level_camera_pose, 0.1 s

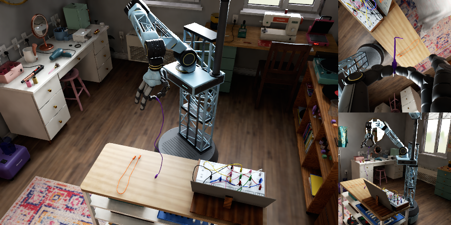R -69 822 1121, -1 100 0, -86 -1 -51, 4, tips 0 -15 158, 30 95 176, 0 12 160, -30 96 176. Base. Camera 1410, 0 63 77, 100 0 0
R483706530499600500414499449004t500500500i500500500m500500500r500500500 B500500500

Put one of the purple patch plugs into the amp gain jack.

R489721532500600499414499449000t500517489m500473481
